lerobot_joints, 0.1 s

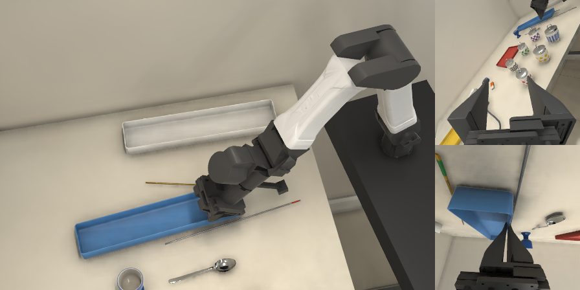R joints 5 17 129 -8 93 5, 475 -273 33, 67 0 -74, 3 100 2, 2. L joints -57 5 142 66 17 22, 274 324 182, 72 -65 -24, -65 -53 -54, 75. Camera 638 286 1329, -15 -48 -86, -95 31 -1
{"right_j1.pos": 4.5, "right_j2.pos": 17.1, "right_j3.pos": 128.6, "right_j4.pos": -7.6, "right_j5.pos": 93.2, "right_j6.pos": 5.2, "right_grip.pos": 3, "left_j1.pos": -57.5, "left_j2.pos": 5.1, "left_j3.pos": 141.9, "left_j4.pos": 65.7, "left_j5.pos": 16.8, "left_j6.pos": 22.3, "left_grip.pos": 100}

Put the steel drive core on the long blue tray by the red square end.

{"right_j1.pos": 4.5, "right_j2.pos": 17.1, "right_j3.pos": 128.6, "right_j4.pos": -7.6, "right_j5.pos": 93.2, "right_j6.pos": 5.2, "right_grip.pos": 0, "left_j1.pos": -57.5, "left_j2.pos": 5.1, "left_j3.pos": 141.9, "left_j4.pos": 65.7, "left_j5.pos": 16.8, "left_j6.pos": 22.3, "left_grip.pos": 100}
